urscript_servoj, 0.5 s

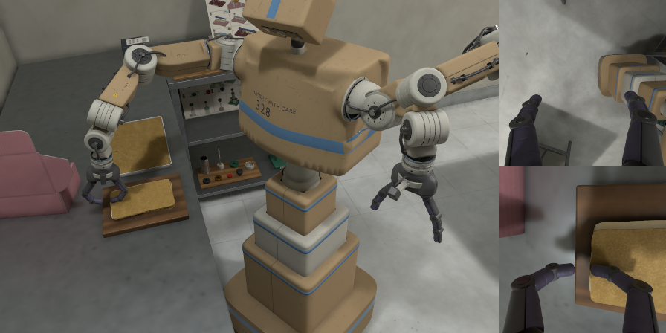R joints 105 18 -127 59 -64 17 -16, 544 -312 37, 14 -9 -99, -85 50 -17, 21, tips 0 -19 130, 0 19 130. L joints 19 132 -4 132 -71 40 -140, 213 459 215, 0 0 -100, 0 -100 0, 126, tips 0 75 146, 0 -74 147. Torso joints 451. Base. Camera 915 734 904, -54 -59 -60, -70 71 -6
servoj([1.8260, 0.3185, -2.2090, 1.0300, -1.1241, 0.3009, -0.2762]) # right
rq_move(212) # right
set_thumb([0.000, -0.019, 0.130]) # right
set_index([0.000, 0.019, 0.130]) # right
servoj([0.3353, 2.3086, -0.0779, 2.3011, -1.2388, 0.6933, -2.4365]) # left
rq_move(0) # left
set_thumb([0.000, 0.075, 0.146]) # left
set_index([0.000, -0.074, 0.147]) # left
set_torso([0.451])
set_base([0.000, 0.000, 0.0000])

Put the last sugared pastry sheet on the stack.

servoj([1.9063, 0.3509, -2.1728, 1.1272, -1.1831, 0.2802, -0.2441]) # right
rq_move(161) # right
set_thumb([0.000, -0.035, 0.133]) # right
set_index([0.000, 0.035, 0.134]) # right
servoj([0.3372, 2.3087, -0.0787, 2.3023, -1.2392, 0.6936, -2.4365]) # left
set_base([0.000, 0.000, 0.0002])
